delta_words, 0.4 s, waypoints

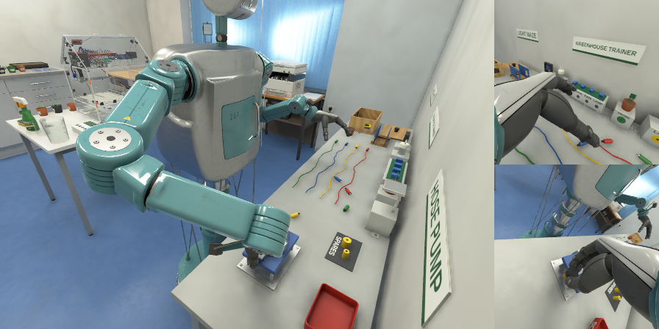R 32 472 378, 0 100 0, 4 0 100, 20, tips 15 29 124, 24 64 125, 7 65 125. L 403 373 933, 33 63 -70, -93 11 -34, 96, tips 15 12 123, 21 -106 124, 4 -106 125. Base. Camera 575, 2 49 87, 100 -4 0

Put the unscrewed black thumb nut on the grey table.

R left 16 down 29 near 23 cw 34 close 15t502515496i498492498m499494497 L right 0 B500500500
